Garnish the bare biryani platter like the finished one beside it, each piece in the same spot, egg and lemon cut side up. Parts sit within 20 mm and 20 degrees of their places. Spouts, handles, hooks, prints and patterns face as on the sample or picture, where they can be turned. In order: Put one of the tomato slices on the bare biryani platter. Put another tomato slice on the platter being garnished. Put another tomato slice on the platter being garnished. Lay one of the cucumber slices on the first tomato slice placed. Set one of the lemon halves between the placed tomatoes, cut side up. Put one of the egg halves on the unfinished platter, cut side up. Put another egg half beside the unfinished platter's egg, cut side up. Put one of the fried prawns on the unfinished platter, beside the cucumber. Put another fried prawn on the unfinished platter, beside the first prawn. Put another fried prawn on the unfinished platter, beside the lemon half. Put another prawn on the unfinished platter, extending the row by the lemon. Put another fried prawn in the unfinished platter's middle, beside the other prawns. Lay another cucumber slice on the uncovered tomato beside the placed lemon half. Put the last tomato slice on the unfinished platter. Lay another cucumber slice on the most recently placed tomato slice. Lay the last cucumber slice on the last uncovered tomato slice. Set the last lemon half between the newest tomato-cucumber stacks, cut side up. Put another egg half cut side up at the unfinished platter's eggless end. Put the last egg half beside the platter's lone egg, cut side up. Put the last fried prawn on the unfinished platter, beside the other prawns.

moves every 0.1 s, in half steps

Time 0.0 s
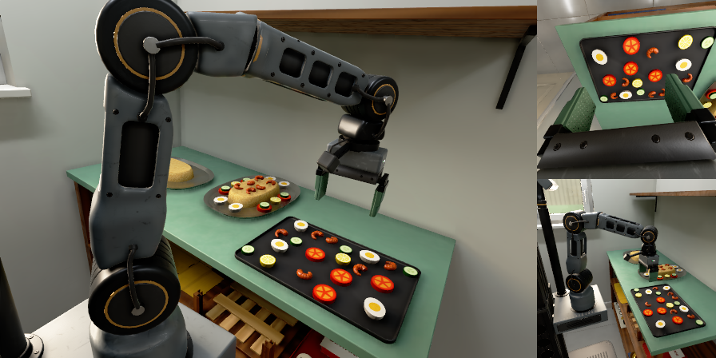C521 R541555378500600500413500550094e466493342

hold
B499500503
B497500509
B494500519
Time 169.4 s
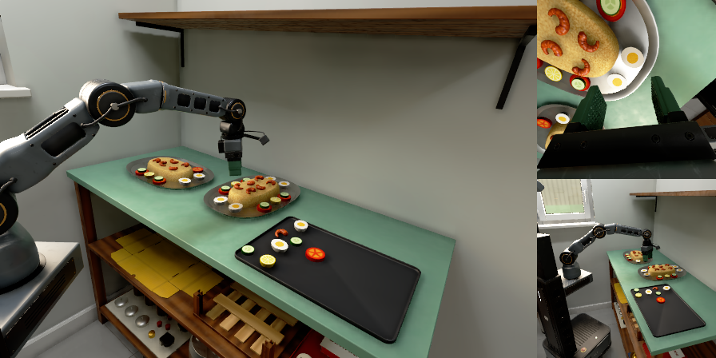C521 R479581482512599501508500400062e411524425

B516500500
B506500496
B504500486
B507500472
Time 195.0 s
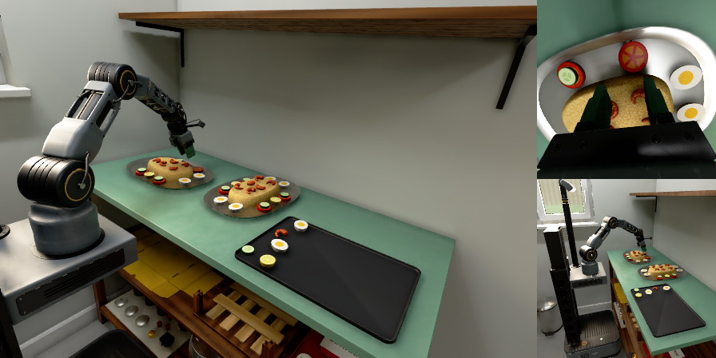C521 R420596558523594525573500432045e393517469

R562500391496528502500
R563500388496530502500
R563500388498532501500
R564502390498534501500
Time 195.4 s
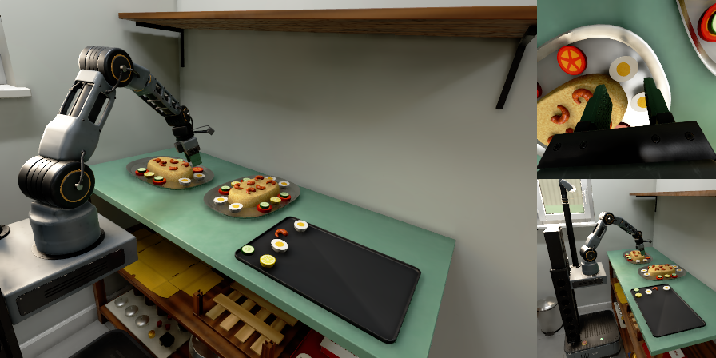C521 R434596533527595518555500416045e396507457

R562502391498534501500
R562500391499534503500
R564500390499536503500
R563500388496536502500
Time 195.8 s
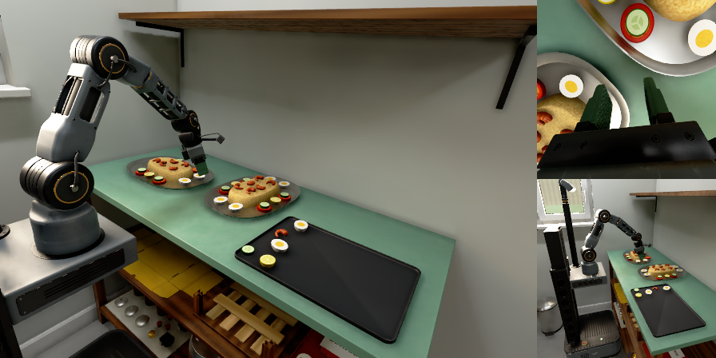C521 R447597510529595511532501405045e398501445

R563500388496536502500
R563500388498536501500
R564500390499536503500
R564500390499536503500
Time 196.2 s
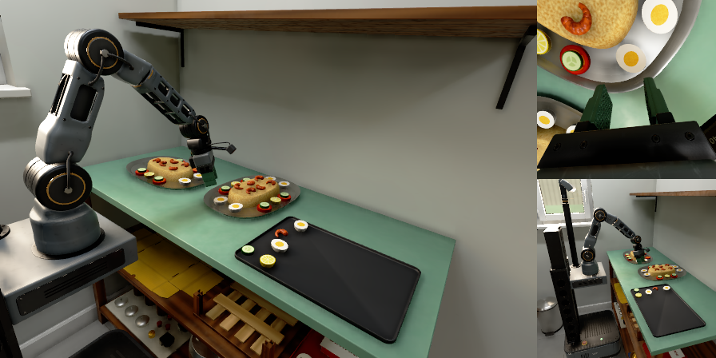C521 R460597487529596503507500400045e400498436

R562500391498536501500
R563500388500536500500
R563500388500534500500
R564500390499532503500
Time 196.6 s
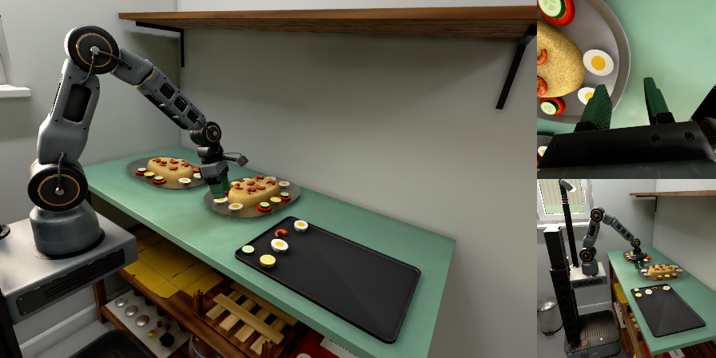C521 R471597467528596497486501401045e403497429

R564502390499532503500
R564504390498530501500
R563504388498528501500
R564510390500526500500
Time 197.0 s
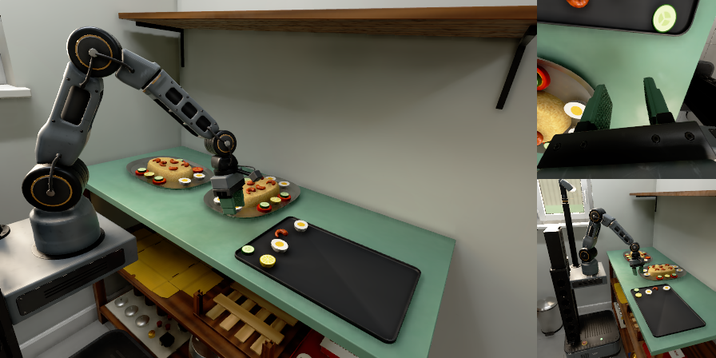C521 R483597444525596491465500406045e408498424

R562518392500524500500
R556530402500520500500
R548540418498516501500
R532544447498512501500
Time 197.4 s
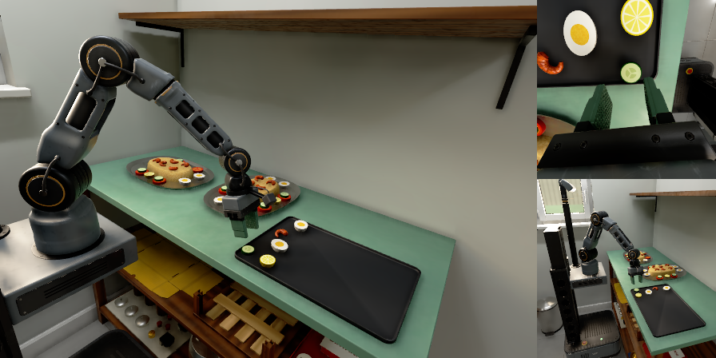C521 R494603424523597488452500412045e418502419

R519542472
R509524490
R503510497500502500500
hold
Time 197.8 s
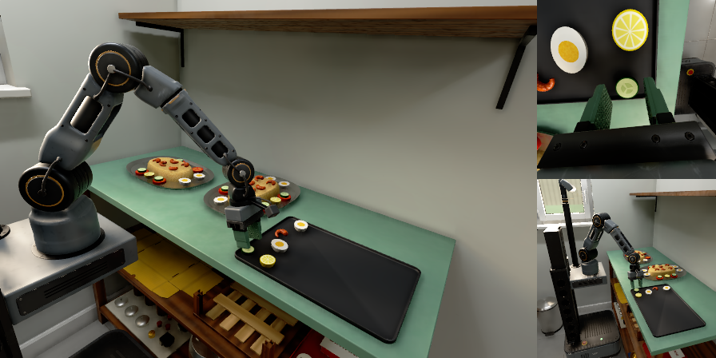C521 R497608420522597487449500414045e422505419

hold
R506516499
R510532498499500498497
R510534498
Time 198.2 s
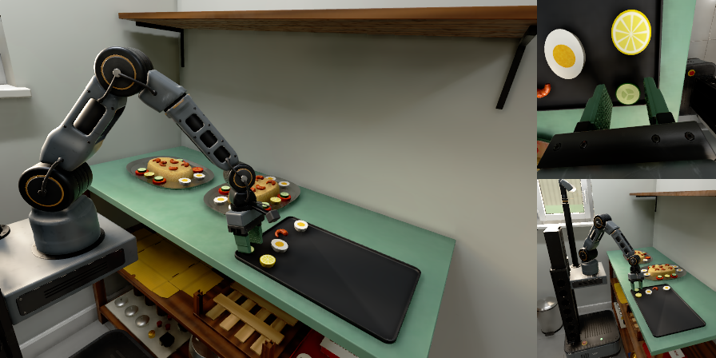C521 R498612420522597487448500414045e425506419

R507522497
R504510498
R502504499
R500500500500500500497
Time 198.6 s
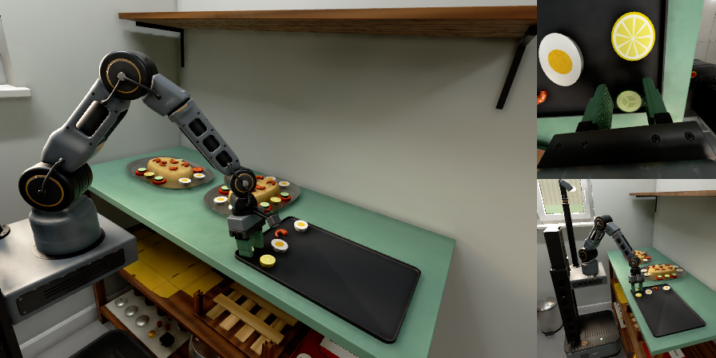C521 R499615420523596486448500414039e427508419

R498500501
R500500500500500500497
hold
R500500500500500500497
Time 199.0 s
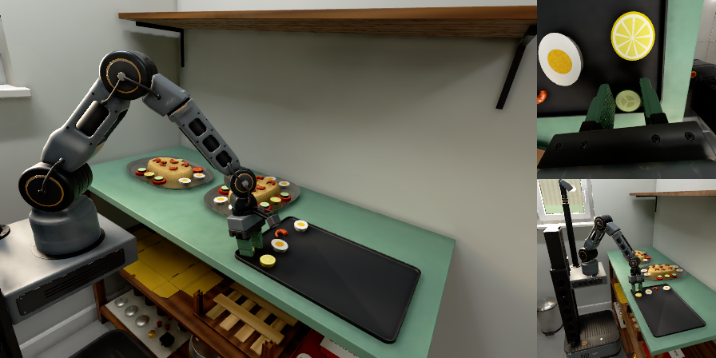C521 R499615420523596486448500414035e427508419

hold
hold
R499482503
R497464508500498500500
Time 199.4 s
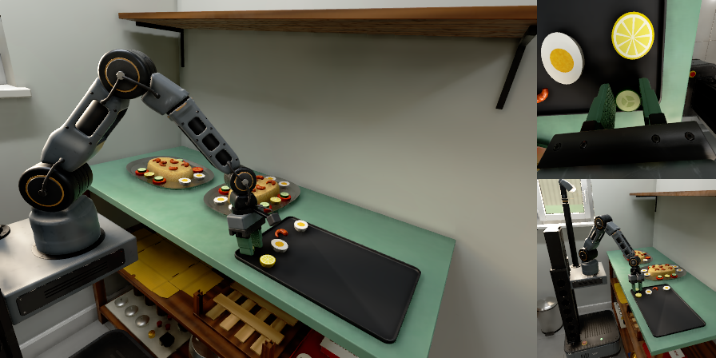C521 R498614420522597486448500414034e426507419

R485450535500496500500
R470450563500494500500
R459462592500492500500
R450478606501490502500
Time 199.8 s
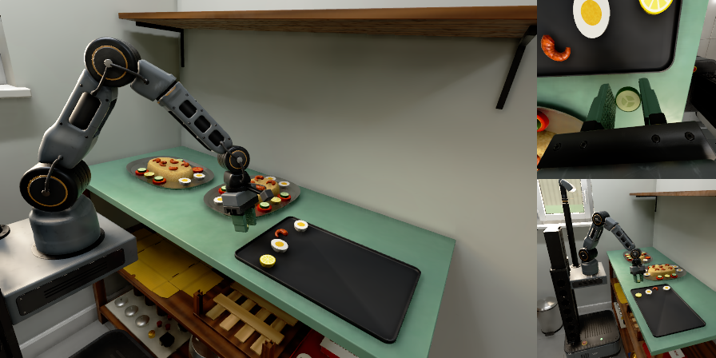C521 R492604434523596488453500412034e418502422

R447492614501488502500
R446498617500488500500
R446500617500486500500
R447500619501484502500
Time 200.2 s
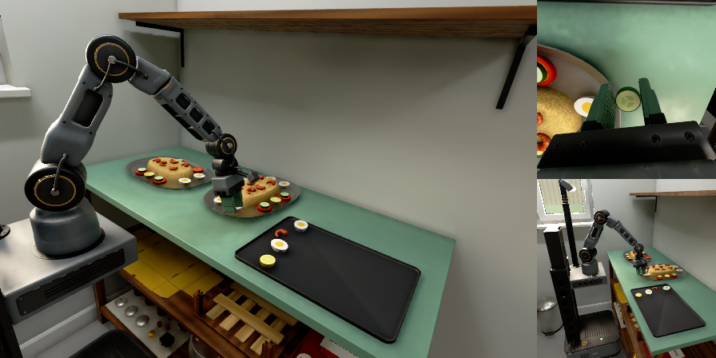C521 R482603455524596489460500408034e412501430

R446500617501484502500
R446502617500484500500
R448502616502484499500
R447502619502482499500
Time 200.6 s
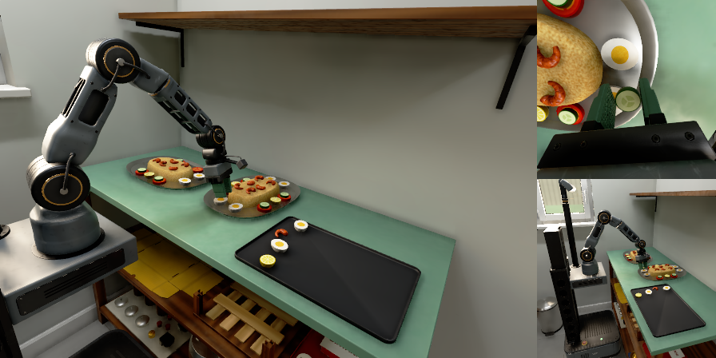C521 R469603482525596492472500404034e409502439

R447500619501482502500
R447502619501482502500
R448502616501484502500
R448502616502484499500
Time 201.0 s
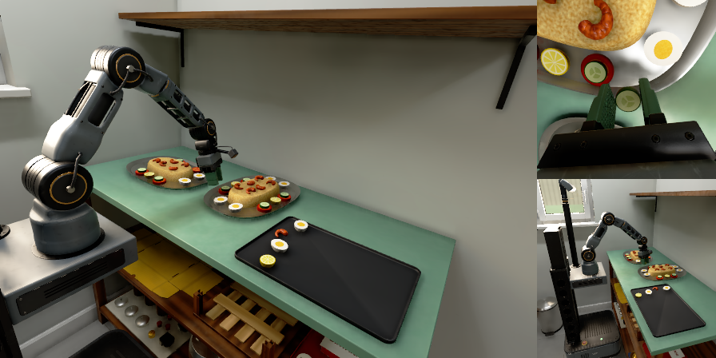C521 R458603506526597495484500401034e407506449

R447500619502484499500
R446500617500484500500
R446500617501484502500
R448502616501486502500
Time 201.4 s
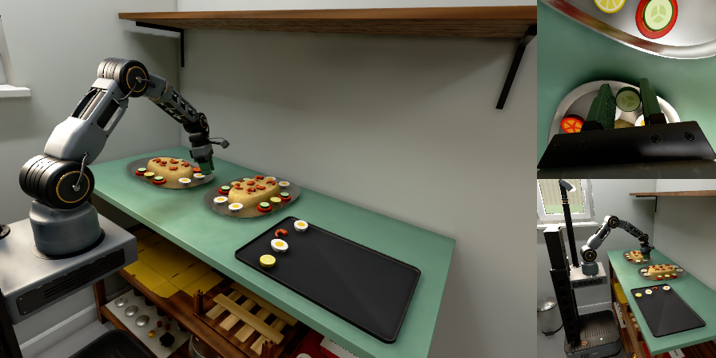C521 R448603528526597498494500400034e404513462

R448502616502486499500
R448502616502488499500
R451500608502490499500
R456500595500492500500
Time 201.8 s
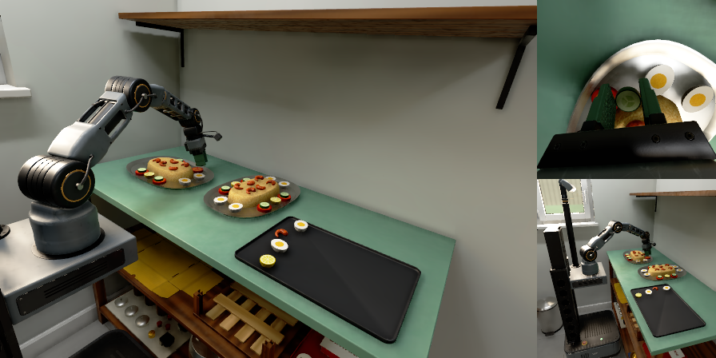C521 R436603554526596501503500400034e401526475

R466500573500494500500
R478502551501496502500
R490500526
hold
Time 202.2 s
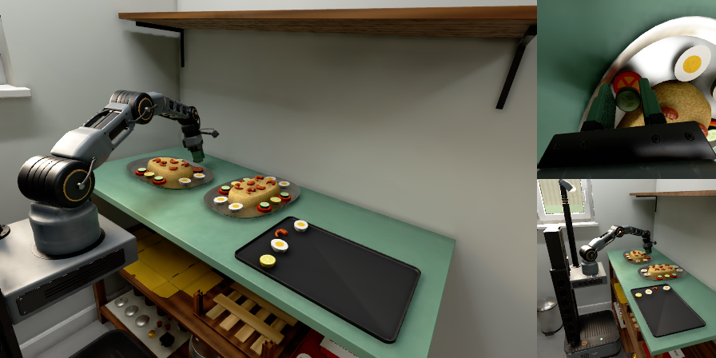C521 R431603563525597501506500400034e399537482

hold
hold
R503512501
R503526501
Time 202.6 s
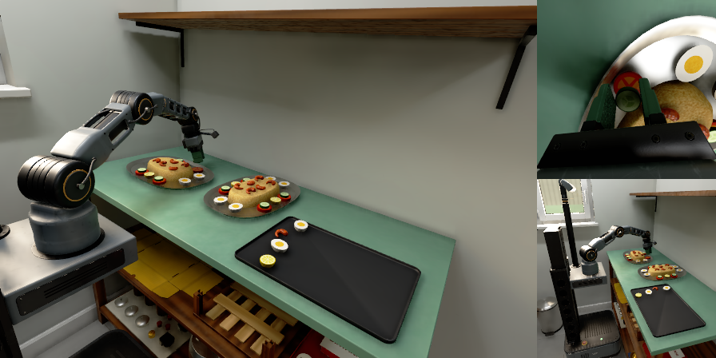C521 R432605563525597501506500400034e399537482

R503534501
R502534499
R500528500
R500518500
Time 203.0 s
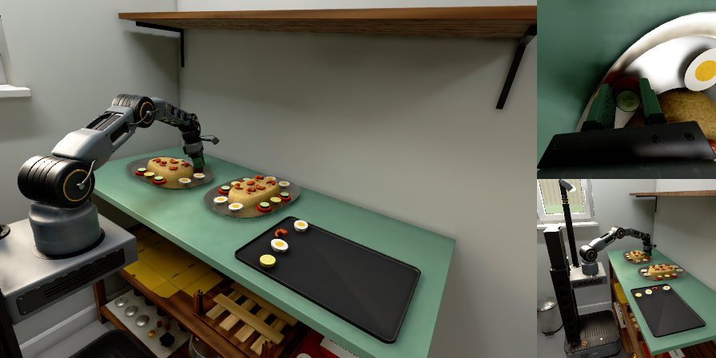C521 R432611563526597501506500400034e399540483

R500510500
R499506498500500500509
hold
R500500500
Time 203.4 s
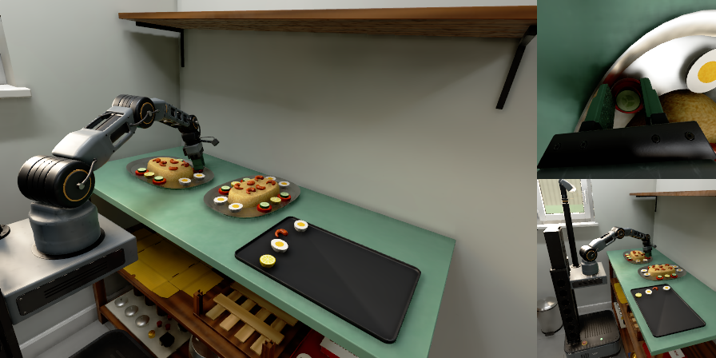C521 R432612563526597501505500400036e399540484

hold
hold
hold
R500482500
R502464495
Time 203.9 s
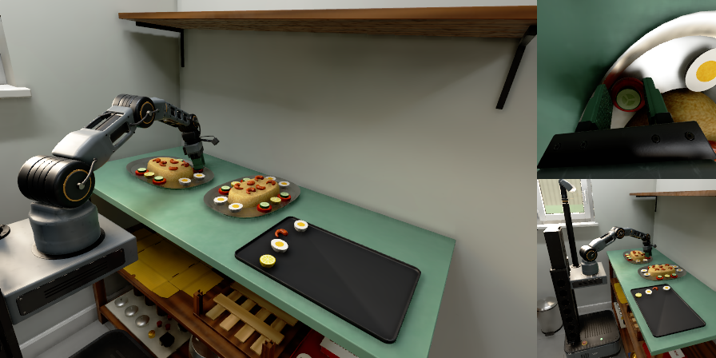C521 R432610563526597501506500400043e399540483

R513442475502506499500
R526438450500510500506
R538446422500516500500
R549464402500518500500
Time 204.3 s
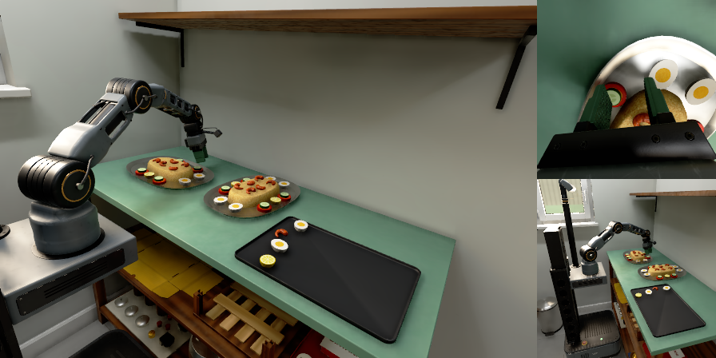C521 R438599551526597500497501400049e401527476

R554480392500522500500
R556490387498524501500
R556498387498526501500
R557500386499528498500
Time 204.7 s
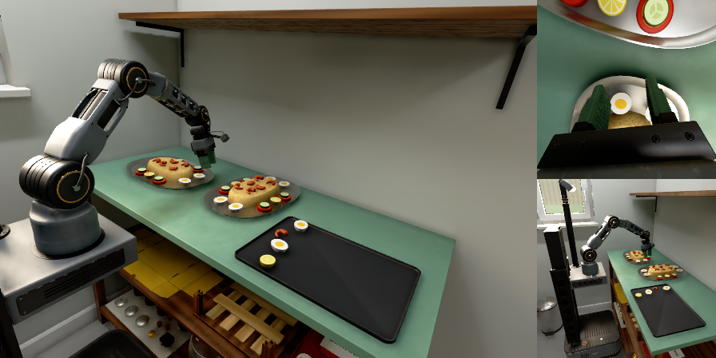C521 R450597528525597495480501402049e404514463

R556500388499530498500
R555500389498530501500
R556500388498532501500
R556500387500532500500
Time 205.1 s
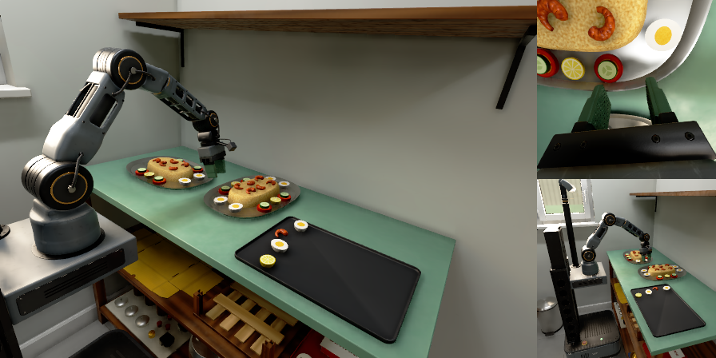C521 R461597505524597490459500409049e407507451

R556500387500534500500
R554500387498534501500
R556500388497534499500
R556498388499532498500
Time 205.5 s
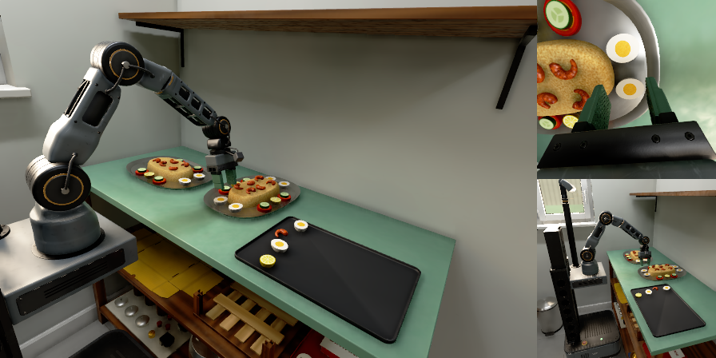C521 R473597481521597484438500421049e410504442

R555500389500532500500
R554500387500534500500
R556500388498534501500
R555500389497532499500
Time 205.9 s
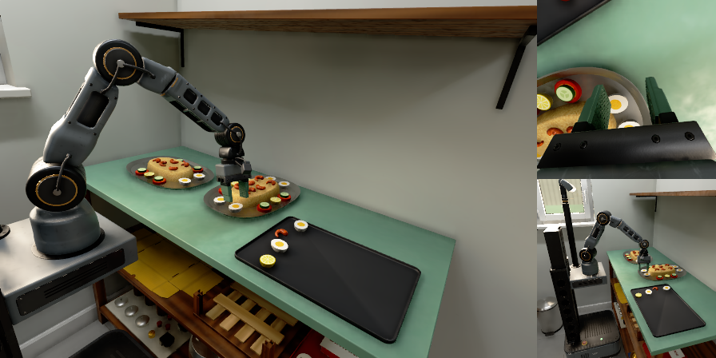C521 R484597458516597480421500438049e414503434

R555500389497530499500
R556500388500528500500
R556500388500528500500
R556502388500526500500
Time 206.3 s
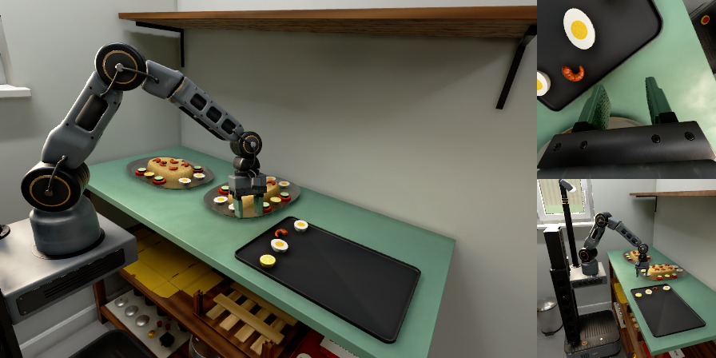C521 R496597435511597478410500456049e420504426

R556506388497524499500
R555512391497522499500
R551522402500520500500
R544530416500516500500
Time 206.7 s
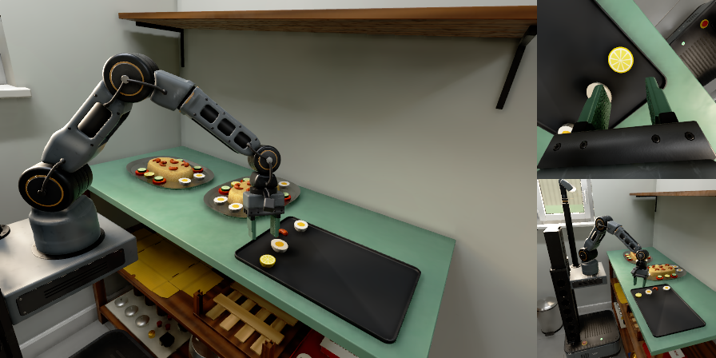C521 R505600416508597476405500469049e429509419

R529536442499510498500
R517534469497506499500
R507520491
R504508498
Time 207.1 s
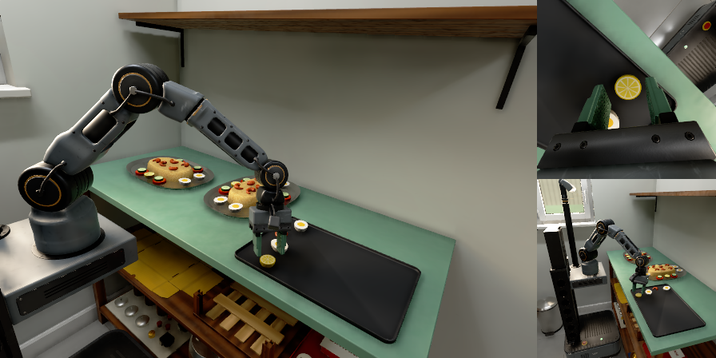C521 R510606407506597475403500474049e434514416

hold
hold
R501516497
R501532493502500499497
R501534491
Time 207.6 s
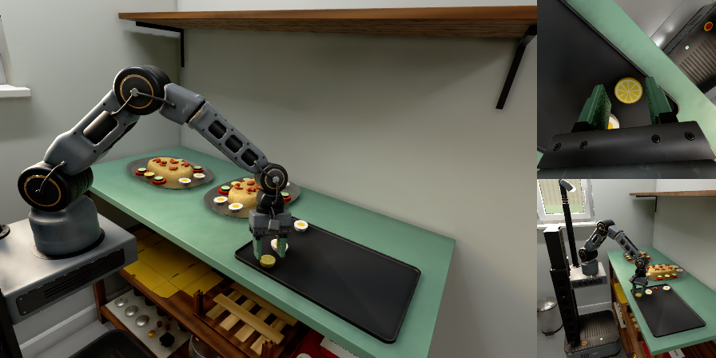C521 R510609407507597475403500474049e436515416

R500524496500500500500
R499512498
hold
R500500500500500500497
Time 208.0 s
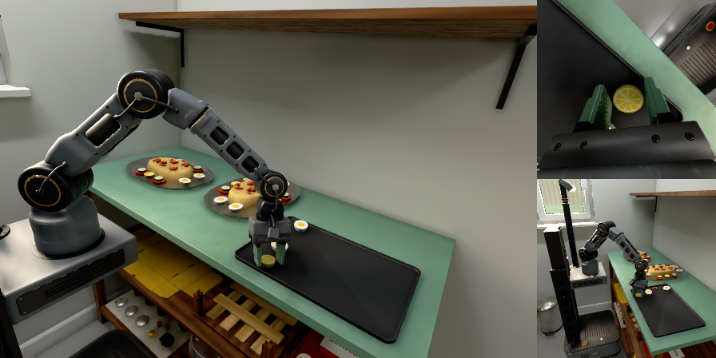C521 R510612406507597475403500474046e437516415

hold
R500500500500500500497
hold
R500500500500500500497
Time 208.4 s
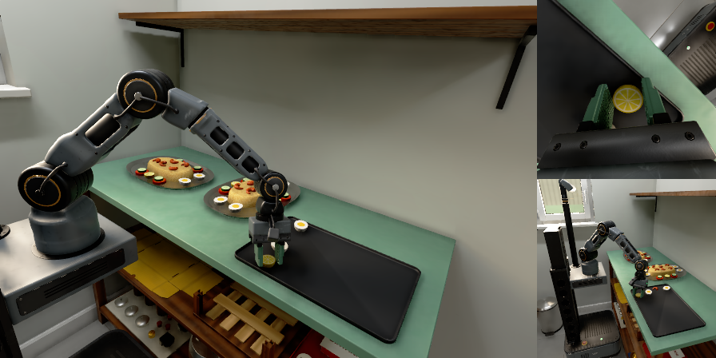C521 R510612406507597475403500474040e437516415

hold
hold
R500482500
R498460505500498500500
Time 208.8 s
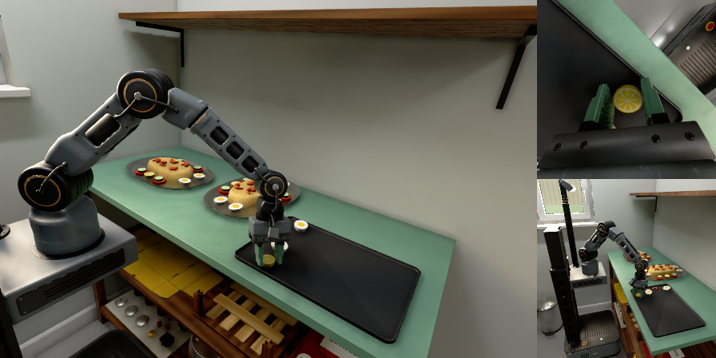C521 R510611406507597475403500474038e437516415

R488438523500494500500
R476430545500488500500
R462440573500482500500
R450458596500478500500
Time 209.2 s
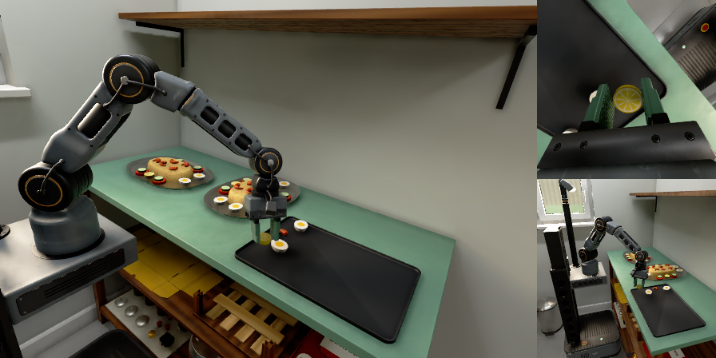C521 R505599415509597476406500466038e428508419

R442478608500476500500
R441490610500472500500
R441498610501470502500
R442500612501468502500
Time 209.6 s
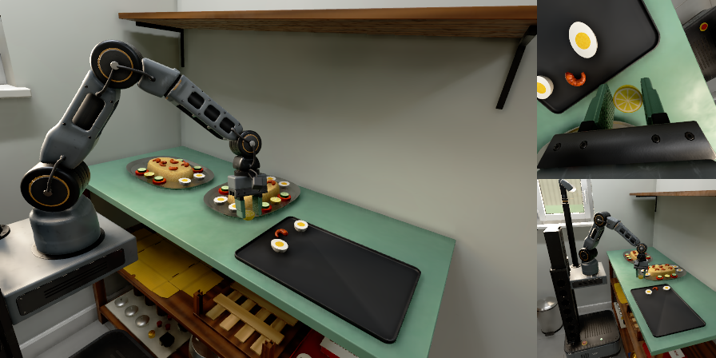C521 R493596437514596478414500449038e418503426

R440502613500466500500
R442502612500466500500
R442500612501464502500
R443500614501462502500
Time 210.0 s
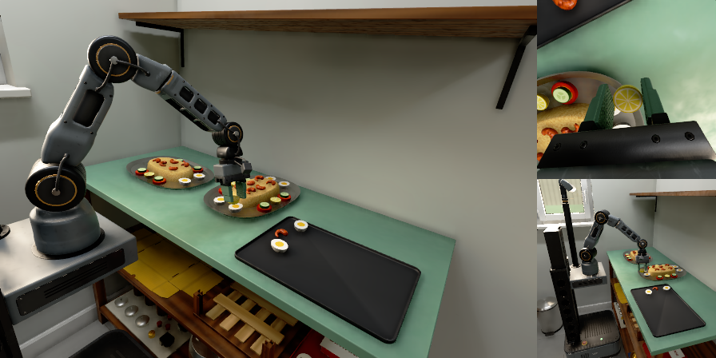C521 R481596460518596481429500429038e411501432

R443500614502462499500
R443502614502462499500
R441502615501460502500
R441502615501460502500
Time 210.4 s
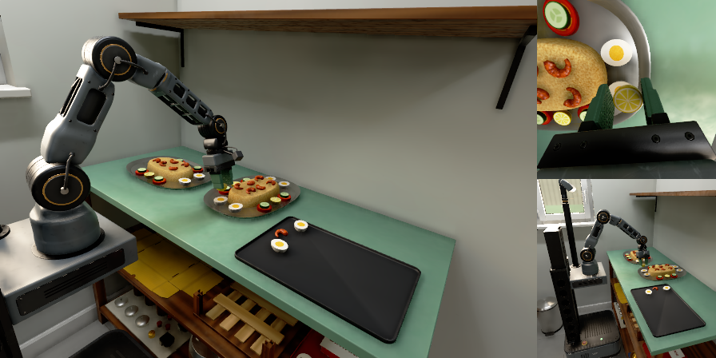C521 R469596483523596487451500413038e407502439

R441502615501460502500
R441500615502460499500
R440502613502462499500
R441502615501462502500
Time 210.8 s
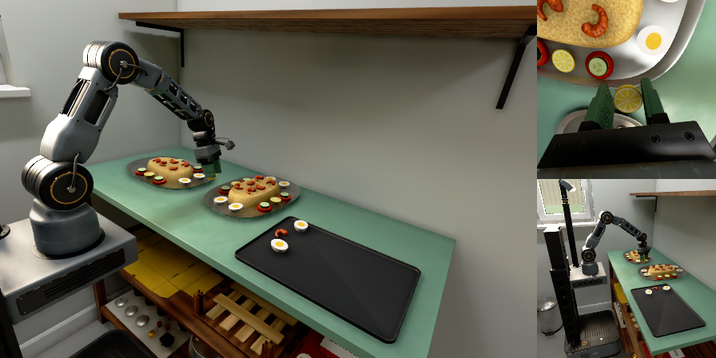C521 R456595506526596494477500403038e404504448

R441502615501462502500
R441500615500462500500
R440500613502464499500
R440502613501466502500
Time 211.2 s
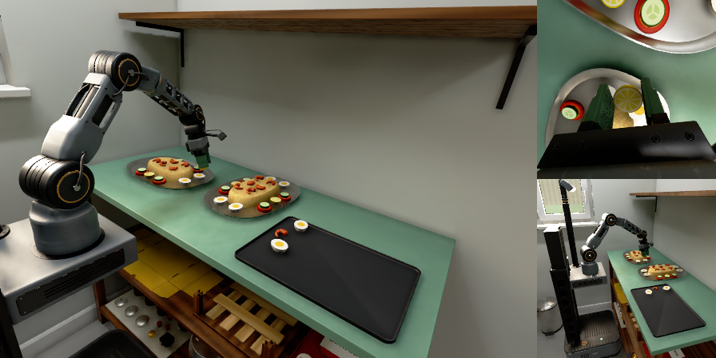C521 R443595529527596500503499400038e401510459

R441502615501468502500
R441502615502470499500
R442504612502472499500
R441508610501474502500
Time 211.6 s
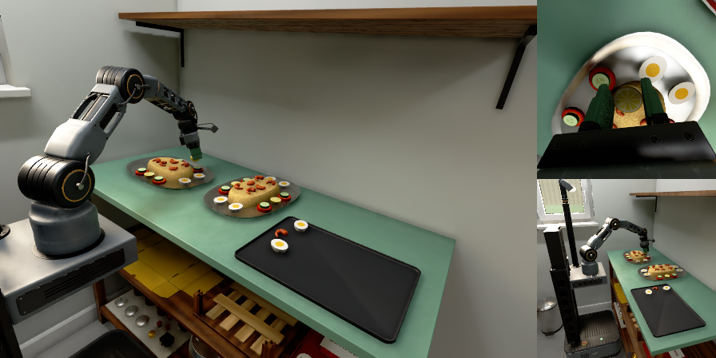C521 R432596550526596506523500403038e397521472

R447512604501478502500
R452516590502482499500
R466520567502488499500
R477524543500492500500
